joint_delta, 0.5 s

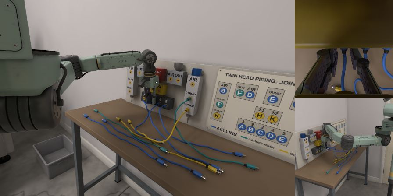R joints -60 95 79 97 -88 -89 -37, 793 99 103, 24 0 -97, -1 -100 0, 24. Torso joints 619. Base. Camera 166 -353 353, 76 58 -29, 63 -77 8

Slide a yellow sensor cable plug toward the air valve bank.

R489522471512473475495500 B500500500
